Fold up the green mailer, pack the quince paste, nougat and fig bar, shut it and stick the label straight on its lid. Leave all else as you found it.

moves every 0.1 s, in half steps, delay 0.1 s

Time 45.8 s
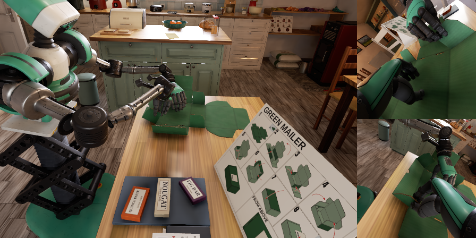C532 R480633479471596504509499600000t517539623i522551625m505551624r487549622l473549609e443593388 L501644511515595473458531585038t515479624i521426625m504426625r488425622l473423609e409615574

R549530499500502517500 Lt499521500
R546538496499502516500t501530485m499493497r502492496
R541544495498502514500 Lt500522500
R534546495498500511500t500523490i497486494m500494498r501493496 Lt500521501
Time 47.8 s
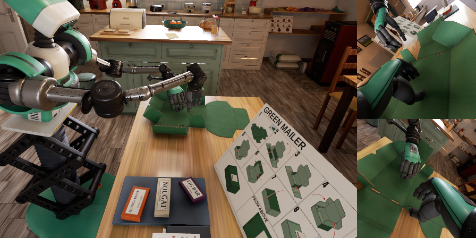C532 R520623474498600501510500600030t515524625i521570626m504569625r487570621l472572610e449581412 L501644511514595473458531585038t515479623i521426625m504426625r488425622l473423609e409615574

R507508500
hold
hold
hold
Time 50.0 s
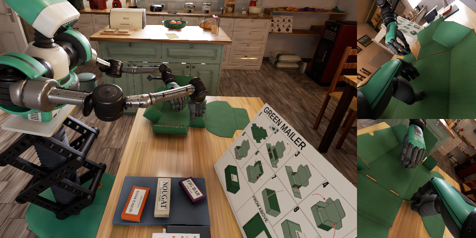C532 R521635472501600500510500600002t515537625i522553626m504554626r487555622l472554610e448585411 L501644510514595473458531585038t515480624i521426625m504426625r488425622l473423609e409615574

Rt501514494i499490496m500498498r500492500l500495500
R499502508499500488500t503527488i498482493m500495496
R492502513497500475500t505535482i498479490m501492495r501495498
R488502511497500472500r502493497
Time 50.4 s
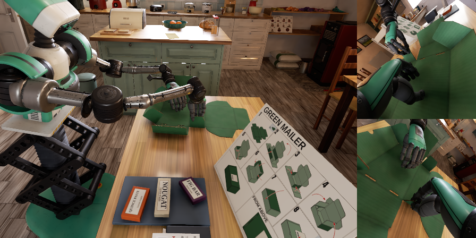C532 R521634473509600499510500600000t515539624i522552626m504552624r486551623l472550610e448587405 L501644510514595473458531585038t515479624i521426625m504426625r488425622l473423609e409615574

R489502505498500477500i497479490m501494497r502492496
R491504504497500480500
R492504503499500481500
R490506503497500480500
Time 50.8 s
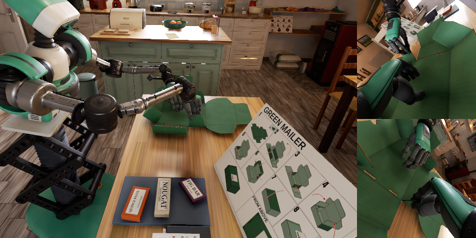C532 R519634474527596498510499600000t515539624i522551626m505552624r486551623l472549610e446588396 L501644510514595473458531585038t515480624i521426625m504426625r488425622l473423609e409615574

R488506501497500480500
R485506503497500480500
R486508505497500480500e491496467
R486508505496500478500
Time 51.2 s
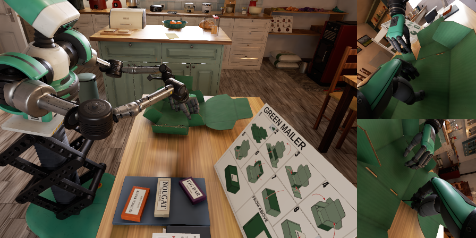C532 R517634474540592497510499600000t515539624i522551626m505552624r486551623l472549610e444588389 L501644510514595473458531585039t515480624i521426625m504426625r488425622l473423609e409615574

R487510502496500478500r502491496
R487510502497500480500
R487510502497500480500
R487512502497500480500
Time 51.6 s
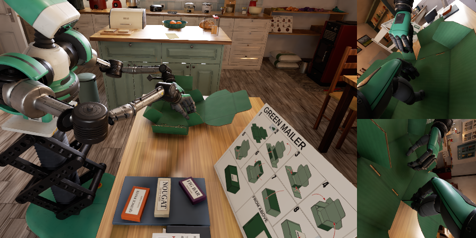C532 R514634474553584496509499600000t515539624i522551626m505552624r486550623l472549610e442588383 L501644510514595473458531585039t515480624i521426625m504426625r488425622l473423609e409615574

R488512504496502481500m500495498r503490495
R488514504496502481500
R488514504497500482500
R488514501499500488500
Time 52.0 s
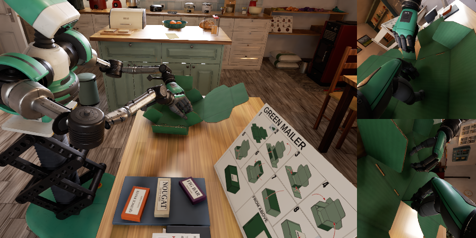C532 R512635475565576494509500600000t515539624i522551626m505552624r487550623l472549610e440590380 L501644510514595473458531585038t515480624i521426625m504426625r488425622l473423609e409615574

R491512501
hold
hold
hold
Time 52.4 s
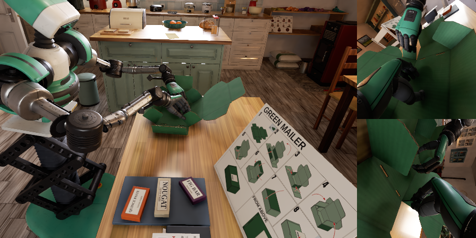C532 R510635475567574494509500600000t515539624i522551626m505552624r487550622l472549610e439592380 L501644510514595473458531585039t515480624i521426625m504426625r488425622l473423609e409615574

L498488501506510498500t499504501i500504500m500505500r500505500l500505500
L497444500512520496500t500500501e524472505
L500402500514524492500i500504500e535458504
L495390506514526492500t501494499e537454503
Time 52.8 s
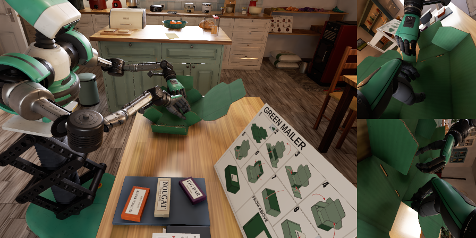C532 R511635475567574494509500600000t515539624i522551626m505551624r487550622l472549610e439591379 L501634511514597478468525591036t515482625i521430625m504430625r488430622l473428609e413611575

L485396523516526491500t500494499
L476410545517524493500t500493499i500502500m500502500
Rm500497498r502491495 L466436569515524494500t500499500i500500501m500500501
L456462586515524494500t500497500i500502500m500501500
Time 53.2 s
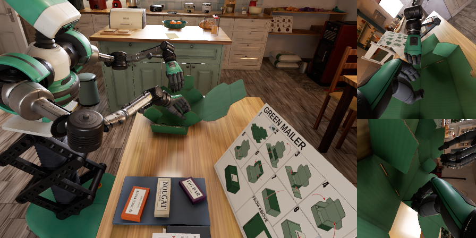C532 R510635475567574494509499600000t515539624i522551626m505551624r487549622l472549610e439591379 L496615519516598487486516598029t515475624i521431625m504432625r488430622l473428609e416602578

L451482595515524494500t500500501i500499500m500499500
L451500595518524494500
L461530578518524494500i500499500
L470554557516522495500
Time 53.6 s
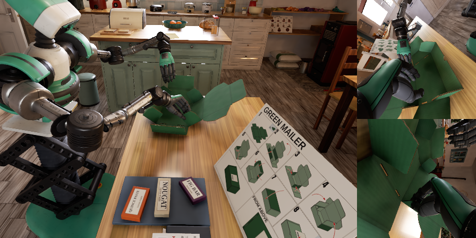C532 R510635475567574494509500600000t515539624i522551626m505552624r487549622l472549610e439591379 L486614538520598495503505600029t515475625i521431625m504431625r488430622l473428609e407597585

L484546532510514497500
L494520512504506499500
hold
L502502499
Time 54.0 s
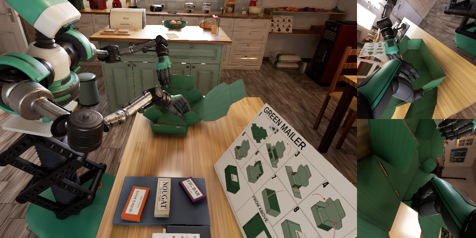C532 R510635475567574494509500600000t515539624i522551626m505552624r487549622l472549610e439591379 L484620542521598498510500599029t515475625i521431625m504431625r488430622l473428609e404597587

Rt506534482m500497499r502490494 L504506499t500496500i500502500m500503500r500503500l500503500
L514532502500504500500t500494500i500504500m500505500r500505500l500505500
L522558504500508500500t500494500i500504500m500505500r500505500l500505500
L521566502t500494500i500504500m500505500r500505500l500505500e512518486
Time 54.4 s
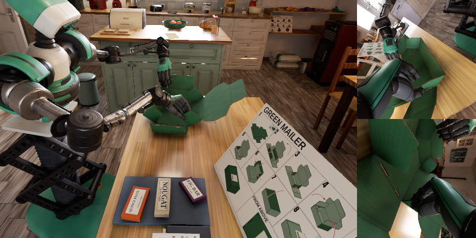C532 R510635475567574494509500600000t515539624i522551626m505551624r486549622l472549610e439591379 L487626542521598497513500599021t515470625i521434625m504435625r488434622l472432609e405600585

R502510499 L516554501t500495500i500505500m500505500r500505500l500505500e506512491
L507530500t500495500m500505500r500505500l500505500e500506497
Lt500495500i500505500m500505500r500505500l500505500
Lt500494500i500505500m500505500r500505500l500505500
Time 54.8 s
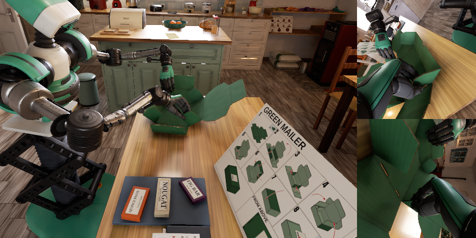C532 R510635475567574494509500600000t515539624i522551626m505551624r486549622l472549610e439591379 L488633542521598497514500599008t515464625i521440625m504441625r488441622l472439609e406601584

Lt500494500i500505500m500505500r500505500l500505500
Lt500494500i500505500m500505500r500505500l500505500
Li500505500m500505500r500505500l500505500
Lt500498499i500505500m500501499r500504500l500505500
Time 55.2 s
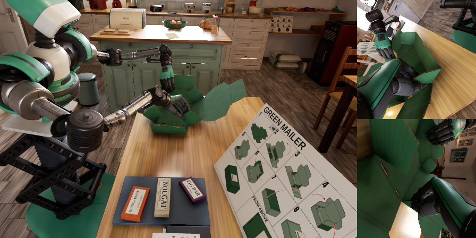C532 R510635475567574494509500600000t515539624i522551626m505551624r486549622l472549610e439591379 L488633542521598497514500599000t515460626i521444626m504445626r488446622l472444609e406601584

Lt500492497i500503499m500502499r500505500l500505500
Rt506533483m500498499r503489494 Lt502478491i499509496m500505497
Lt504466483i499514493m500509496r501505498
Lt505463480i499517492m501509495r501506497
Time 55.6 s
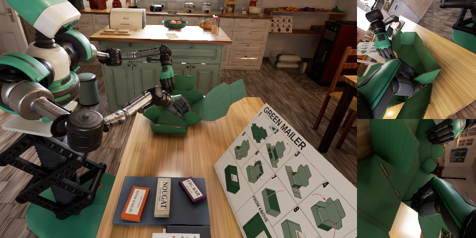C532 R510635475567574494509500600000t515539624i522551626m505551624r486549621l472549610e439591379 L488633542521598497514500599000t515459625i521446625m504447625r487448623l472449609e406601584

Lr501507497
Rr504488494 Lr501506497
Lt503465481
Lr501506497
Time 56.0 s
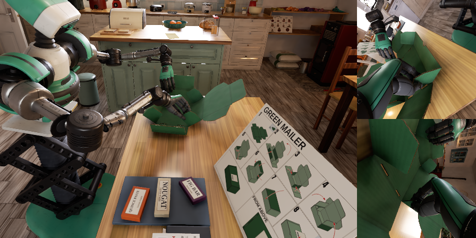C532 R510635475567574494509500600000t515538624i522550626m504551624r485548622l472549610e439591379 L489633542521598497514500599000t517459625i525447625m505447625r487449622l472449609e406601584

Rm500498500r506487493
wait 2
R497512502500506500500 L508508497
R489514505500510500500 L516512495i494517491m499508496
R482518506 L524516492
R481522504 L528520494
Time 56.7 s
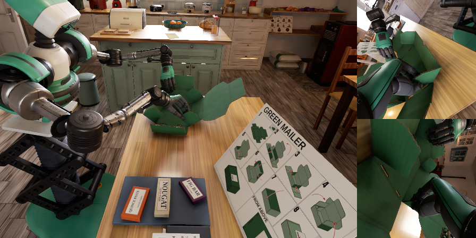C532 R509635475567574492512500599000t515538624i522550625m504551624r485548622l472549610e439593380 L490634542521598497514500599000t517459625i526447625m504447625r487450622l472449609e408602582

R480530503i497482491m500499499r506487492 L530524493
R478536504 L531528495
R478540504 L531532495i494518491m502511494
R481542501t510536482i498484492m499500500 L526532496
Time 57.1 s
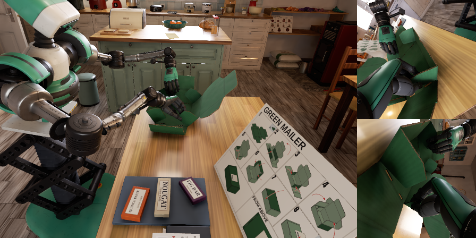C532 R505638476568573492512500599000t512537624i521548625m504550624r485548621l472549610e438595379 L496636540520598497514500599000t517458624i526447625m503445626r488455619l472449609e413604578

R487544499 L522532496
R490546500m500501501r506487493 L519528496t505467482i500517492m501513493
R494542499i499485493 L516526495
R503536500500504507500t512536482 L515524497t506467483i502516493
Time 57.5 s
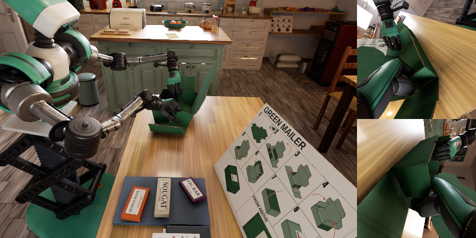C532 R501642478569572492511500599000t511537624i520549625m504551624r485548621l472549610e437598379 L499641539521598497514500599000t514457624i517446624m505444626r488454620l472449609e416605576

R507530502495508506500m501494496l498500500 L510520497
R508524504488510504500i498484492l498499499 L509518499
R508522504485512503500i497483492r505488494l501498499e515496531
R508518504485512503500m500497498 L504516499
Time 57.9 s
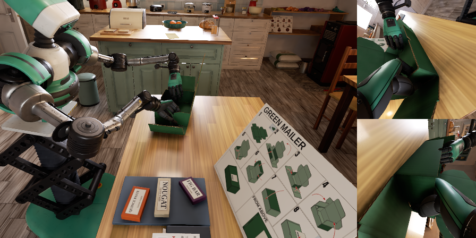C532 R500644479569571486514506599000t513537624i521549625m505549623r486546620l471549609e439599384 L500643539521598497514500599000t515457624i520446625m506444627r488453620l472449609e417606575

Rr504490495 Lt504468483i499517492m499515492r501503499
R508512497497504502500i498481491r501493496
Rr501494496
Lt506468483i503516493r501505497
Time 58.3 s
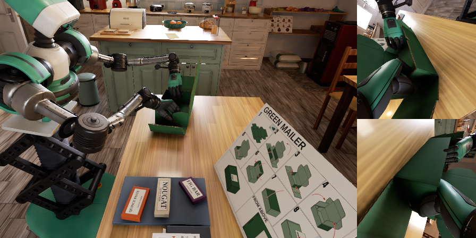C532 R500645480568570480518511598000t514537624i521550626m505550623r487546620l473547609e440598386 L500643539521598497514500599000t514457624i517446624m504444627r488453621l472449609e416606575

hold
R506504495t510536482r501495497 L504504499
R507498492 L503498498
R511498482 L504496485500498500500
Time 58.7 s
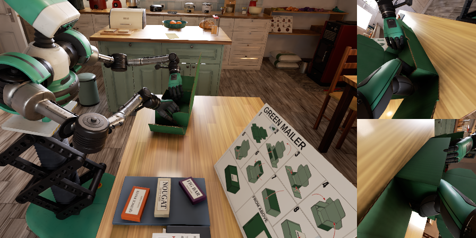C532 R501645480568571480518511598000t514538624i520551626m505550623r488547619l473547609e440598386 L500643539520598497514500599000t516457624i522446625m504444627r488454620l472449609e417606575

R514502468500500503500 L506500468
R515504452 L506502454500496500500t504468483i498517492r500501500
R516504444500498500500 L506504446
R516504441500498500500 L505504442499496498500
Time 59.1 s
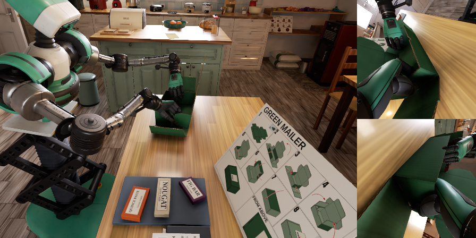C532 R503644473568571480517511598000t514539624i520551626m505551623r488548620l473547609e438596380 L501642533520598498512500599000t516457624i522446625m504444626r488456619l472449609e418607573

R516506444500498503500 L505506442499496498500
R515512449500498503500 L505512449500496500500
R514518458498498501500 L504520458500496500500
R512518472 L504518475
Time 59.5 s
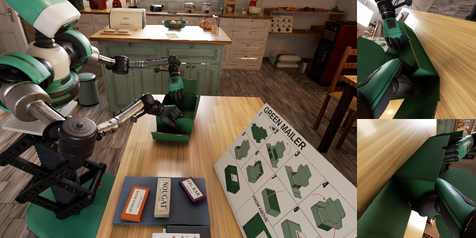C532 R505645462568571483514511598000t514539624i520551626m505551623r488548620l473547609e434595373 L502643522521598498510500600000t515457624i522446625m504444627r488455620l472449609e420609570

Rt511535482r501495497
L502512496i498516493m501516491
hold
Rt511535481r501496498
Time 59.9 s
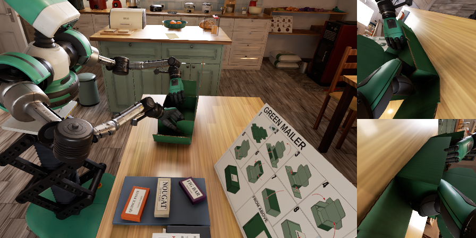C532 R505645462569571482513511598000t514539624i520551626m505551623r488548619l473547609e434595372 L502643521521598498509500600000t515458624i522447624m501444626r488455620l472449609e420609570

R505510494
R502512493500504497500 L503512498
R500512493500506493500r501497499l499500500
R498512494499506488500
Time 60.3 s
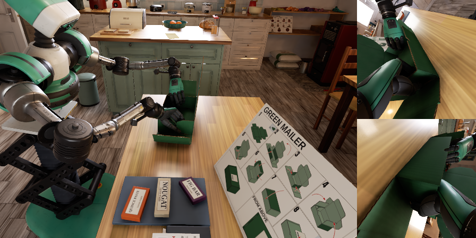C532 R505645461570569482515511598000t514539624i520551626m505551623r488549619l473548609e433596372 L502643520521598498509500600000t515458624i523448624m501444626r488455620l472449609e420609570

R496512495499506488500 Lm504517490
hold
hold
Rm500495497l502499500 Lm498514492
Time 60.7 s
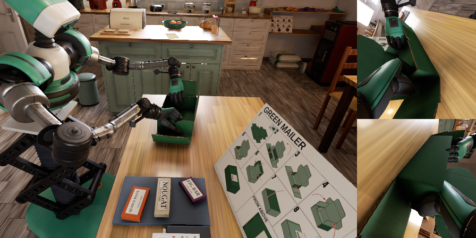C532 R505645461572566480518510598000t514539624i520551626m505551624r488550620l471548609e432597372 L502643520521598498509500600000t516458624i523447625m508445626r488456620l472449609e420609570

hold
Lt503475489i497513495m497511495
L502510499t501491497i498504498m500504498
L502508499t500501500i500499500m502500500r500499500l500499500
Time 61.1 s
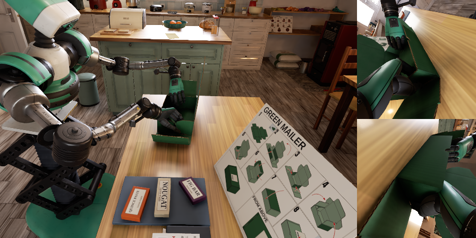C532 R505645461572566480518510598000t514539624i520551626m505551624r488550620l472548609e432597372 L502643520521598498509500600000t516459625i523447625m507444626r488456619l472449609e420609570

L502506499t500501500m502499500r500498500l500498500
L500504500t500501500i501498500m501498500r500497500l500497500
L500498500t501502500i501498500m501498500r500497500l500497500
L501488502t501502500i500498500r500496501l500497500
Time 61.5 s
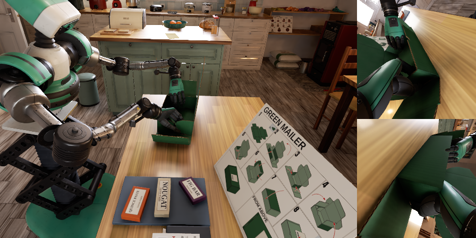C532 R505645461572566480518510598000t514539624i520551626m505551624r488550620l472548609e432597371 L502643520521598498509500600002t516461625i524445625m509442626r488453619l472446609e420609570

L506452501t500509499i499492500m499493499r499485502l500490500
Rm500495498r501497499l501499499 L510412503t499513499i499487500m499488499r499475502l500485500e522464504
L512388503t499517499i499482500m497485499r500475501l499483500
L513388511t499516500i498485500m498486500r500486500l499484500
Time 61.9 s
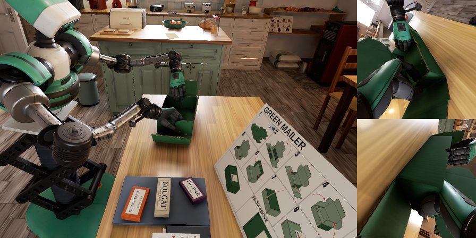C532 R505645461572566480518510598000t514539624i520551626m504551624r488550620l472548609e432597371 L504628521521598498509500600026t515473624i523432625m508431625r487431621l472432609e424603570

L518396529493498498500m497492500r500492500l501488500
L525408551487494492500m497496500l501493500
L529432578479490488500
L532456595475488486500m499500500
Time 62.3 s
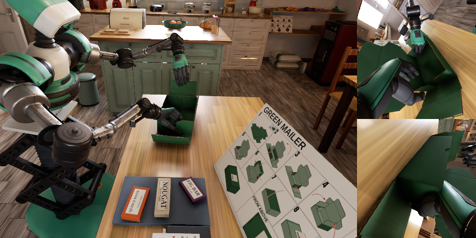C532 R505645461572566480518510598000t514539624i520551626m504551624r488550620l472548609e432597371 L508609530526596491505508600045t515483624i521423625m504423625r487423621l472421609e426597571

L535482608474486484500
L533500610474486484500
Rt512535481r500498499l502498499 L525522608474486484500
L515544598474486484500
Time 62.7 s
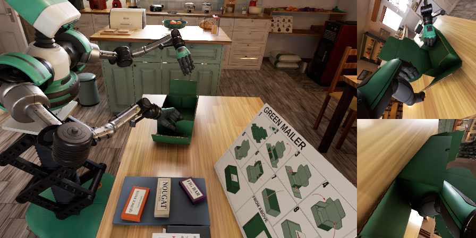C532 R505645461572566480518510598000t515539624i520551626m504551624r488550621l473548609e432597371 L515609554539588474497530595045t515484624i521423625m504423625r487423621l472421609e423597574

L493572569474486484500e452538523
L475594538475488483500
L464606512482492489500
L461598491491496494500
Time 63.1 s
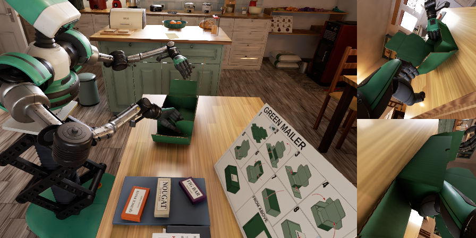C532 R505645461572566480518510598000t515539624i520551626m504551624r488550620l473548609e432597371 L511625561549579464494544590045t515484624i521423625m504423625r487423621l472420609e411607578

L471552454
L483502423
L491474403500502500500e481510504
L492470404498504501500e491504501
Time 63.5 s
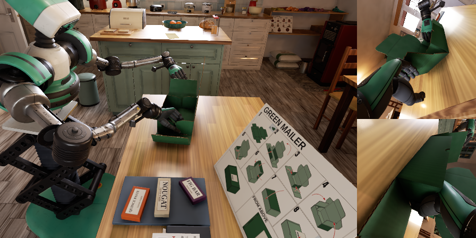C532 R505645461572566480518510598000t515539624i520551626m504551624r488550620l473548609e432597371 L507629548550579464495545589045t515484624i521423625m504423625r487423621l472420609e404613579

L497464418498508501500
L504458435500512500500
L510464439503518500500
L510476436506520501500
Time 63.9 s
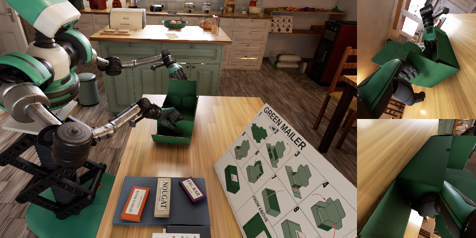C532 R505645461572566480518510598000t515539624i520551626m504551624r488550620l473547608e432597371 L507622533547579460501544590045t515484624i521423625m504423625r487423621l472420609e408612577

L510496429512520499500i500500501
L511512427516520498500
L513530436519518496500
Rt512535481r500499500 L512544452521516495500i500494501
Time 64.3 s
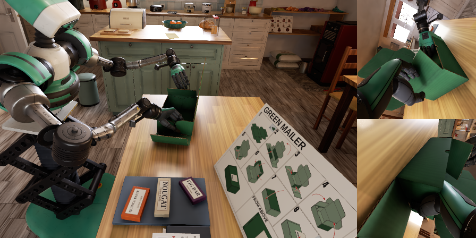C532 R504645461572566480518510598000t515539624i520552626m504551624r488549620l473547608e432597371 L509623519542583463515535593043t515484624i521428625m504423625r487423621l472420609e417612571

L513554471522512494500i500493501
L512554486524506492500t500497500i500502500m500503500r500503500l500502500
L511546495520502490500t500495500i501505500m500505500r500505500l500504500
L509534499516498491500i501501500l500504500
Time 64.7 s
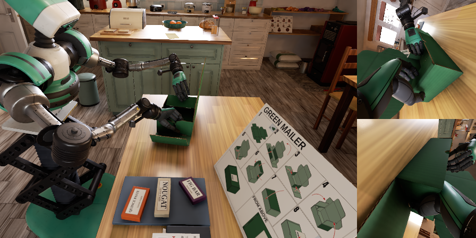C532 R504645461572566480518510598000t516540624i520552626m504551624r488549621l473547608e432597371 L511633516545585473521519596041t515482624i521425626m504426625r487426621l472422609e419612568

L510528500512494493500t500496500m500505500r500505500l500504500
L508526501512494493500t500496500m500505500r500505500l500505500
L507522502511494495500m500505500r500505500
Rt510534482m500495497l500499500 L505514504508496494500t500496500m500499500r500505500l500505500
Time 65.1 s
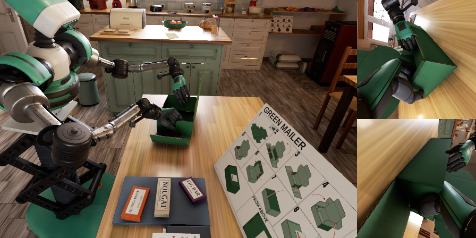C532 R504645461572566480518510598000t516540624i520552626m504551624r488549621l473547608e432597371 L513637516550585482519510598035t515477624i521423626m504430625r487432621l472428609e418613568

L505510504506496495500t500496500r500505500l500505500
L505510504504496495500t500496500m500498500r500505500l500505500e494498509
L504510502504496495500t500496500r500505500l500506500
L505510504504496495500t501495499i500505499m500502499r500496500l500498500
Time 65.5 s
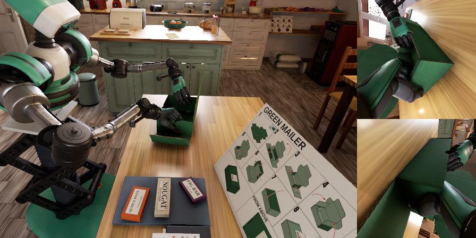C532 R504645461572566480518510598000t516540624i520552626m504551624r488549621l473547608e432597371 L514639516554583486517506598032t515473624i521423626m504428625r487436622l472434609e417613570

L505508504504498495500t502483495i499512498m500506498
L505508504502498496500t503471489i499517496m500509497
L504506502502498496500t503471488i499517496m500509498r500499500
L502504499500498497500t504473488i500515496m500509498r501505499
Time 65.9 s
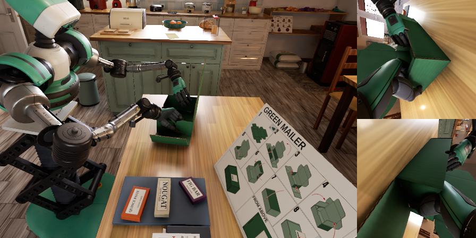C532 R504645461573566480518510598000t516540624i520552626m504551624r488549621l473546608e432597371 L515640518557582489515503599011t515461621i521435624m504435623r487432622l472431609e416613571

Rt509533483i498478490m501496498l498500500 L499504496499500496500t504478490i500511497m500509498l500503500
L499504496501500494500t504479491i500510497m500509498l500504500
Rt508533483r500498499 L499504496i499508498m500508498r500503499l500505500
Rl501501500 L502506496500498497500t504479491i499509498
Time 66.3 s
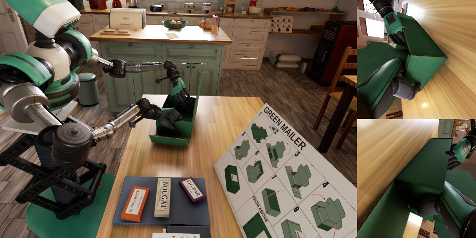C532 R504645461573566480518510598000t517540624i522552626m504551624r488549620l472547609e432598371 L515641518559580490515502599004t514458620i521439623m504438624r488437621l472434609e414614571

L502508496500498497500m500508497l501503500
Ri496479490m500495497 L503508498502498496500t504478490i500510497m501509497
R503514498498500497500 L504510499502498496500t505477490m501510497l500502500
L504512499r500503499
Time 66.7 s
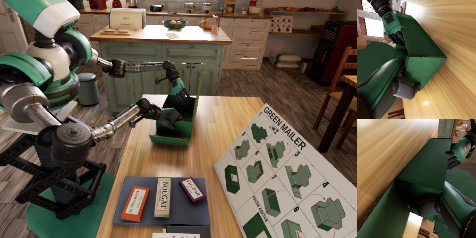C532 R504645461573565480518510598000t517540624i523553626m504551624r488549620l473548608e432598371 L515641518562578491513501599004t514458621i521439624m504439624r488437621l472437610e413614572

L504514499500500497500l500503499
L506516501500500497500
L506516501500498497500
hold
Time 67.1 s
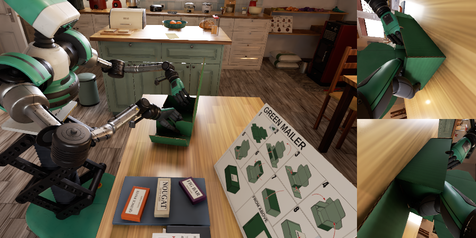C532 R504645461573565480518510598000t517540624i523553626m504551624r488549620l474548608e432598371 L515641518564576491513500599003t514458621i521439624m504439624r488437621l472437609e412615572

Rt506532483
hold
R503514498499500498500t505530485i496480491m500496498 L506516501t504480491i500509497
R503514498501500504500t505526488i496483493m500497499r500499500e503494500 L506522498500502500500t504484493i500507498m500509496l501502500
R503512498501500512500t505523490i497484493m500498499 L505530496499504498500t504487495i500505499m500508497r500502499
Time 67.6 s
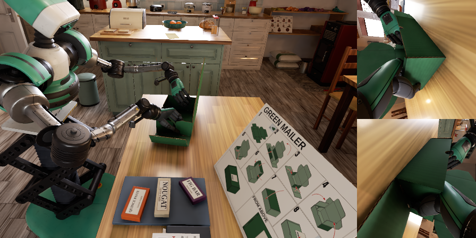C532 R504645461572566480518510598000t516540624i521553626m504551624r488549620l474548608e432597371 L515641518565576491514500599004t514458622i521439624m504439624r488437621l472437609e412615572

R506510498501500514500t505521491m500498499l499501500 L505536494499504498500t503487495m500505499r500501500
R507506500501500514500t505519492m500499499 L504540492500504497500t503487495m500504499r500500501
R504510499501500512500t504519493i497486495 L504538492500506497500t504488495i500504499
Rt503518493i497487495 L503544490500506497500i500503499m500503499
